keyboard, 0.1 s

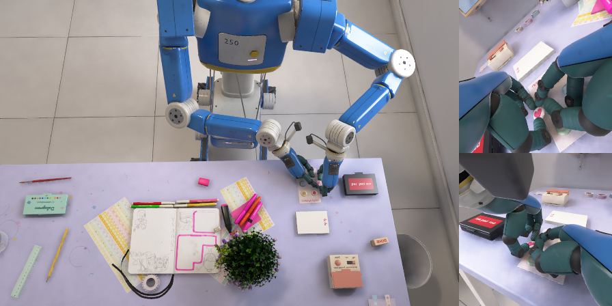R 305 1210 425, 66 74 10, 16 -1 -99, 0, tips 33 78 95, 28 112 121, 6 40 64. L 341 1215 374, -6 100 -1, -3 1 100, 8, tips 18 -30 106, 18 -64 108, 6 -43 74. Base. Camera 1210, 2 93 37, 100 -2 0

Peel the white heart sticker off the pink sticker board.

-
